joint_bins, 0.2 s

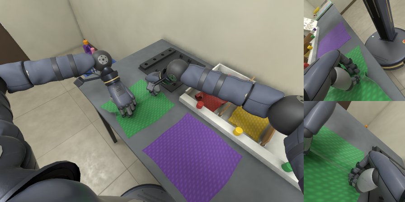R joints 78 3 -92 76 67 -48 19, 537 172 9, 1 2 -100, 51 86 2, 0, tips 15 34 123, 20 44 124, 4 45 124, -13 47 122, -28 49 109. L joints 67 66 -80 107 116 -78 -87, 387 250 10, -1 -2 -100, 50 86 -2, 7, tips 15 -37 123, 21 -56 126, 4 -63 125, -13 -55 121, -28 -57 109. Torso joints 592. Base. Head 20 52. Camera 120 25 510, 58 21 -79, 34 -94 0

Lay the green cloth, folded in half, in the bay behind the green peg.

130 128 130 129 130 126 128 0 128 127 128 129 131 129 127 131 128 128 130 128 128 130 128 128 128 128 128 128 128 128 0 128 127 128 128 129 127 128 129 128 128 129 128 128 129 128 128 128 128 128 128 128
